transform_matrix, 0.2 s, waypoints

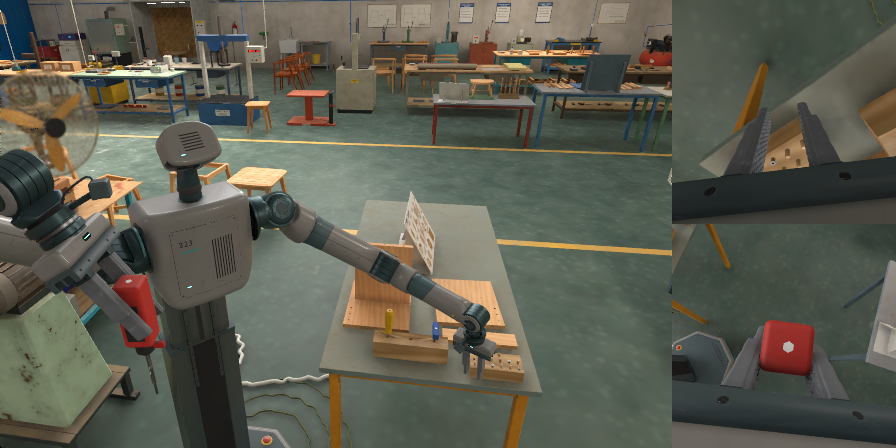R 602 -265 786, 29 41 -87, 82 -57 0, 42. L 535 707 71, -3 18 -98, -97 -24 -1, 36. Base. Camera 1235 -365 1220, -73 53 -44, 59 81 -1
right matrix: 0.497 0.819 0.287 0.602 0.708 -0.574 0.411 -0.265 0.502 -0.001 -0.865 0.786; gripper: 0.042
left matrix: 0.238 -0.971 -0.032 0.535 -0.955 -0.239 0.175 0.707 -0.178 -0.011 -0.984 0.071; gripper: 0.036
base: 0.000 0.000 0.000

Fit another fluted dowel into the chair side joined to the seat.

right matrix: 0.497 0.819 0.287 0.601 0.707 -0.574 0.412 -0.265 0.502 -0.002 -0.865 0.786; gripper: 0.032
left matrix: 0.186 -0.982 -0.029 0.514 -0.963 -0.188 0.194 0.742 -0.197 -0.008 -0.980 0.078
